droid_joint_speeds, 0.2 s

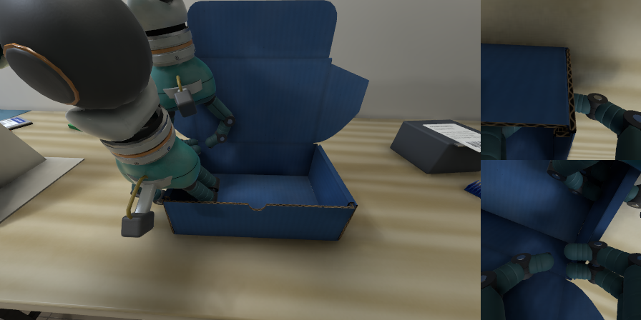R joints 97 14 -84 71 80 -84 -33, 481 66 874, 13 -13 -98, -33 93 -16, 11, tips 0 -16 130, 12 11 127, -12 12 128. L joints 89 46 -99 120 53 -68 12, 409 92 817, 34 -1 -94, 5 100 0, 7, tips 0 13 129, 12 -11 131, -12 -11 130. Torso joints 476. Base. Head 0 34. Camera 195 0 1047, 83 0 -56, 0 -100 0

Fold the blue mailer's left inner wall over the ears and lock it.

[-0.03, -0.01, -0.01, -0.02, -0.03, 0.02, 0.00, 0.89, 0.000, 0.000, 0.000, 0.000, 0.000, 0.000, 0.000, 0.006, 0.006, 0.01, -0.01, 0.00, -0.01, 0.00, -0.01, 0.00, 0.95, 0.000, 0.000, 0.000, 0.000, 0.000, 0.000, 0.000, 0.000, 0.000, -0.003, 0.000, 0.000, 0.00, 0.00, 0.00]
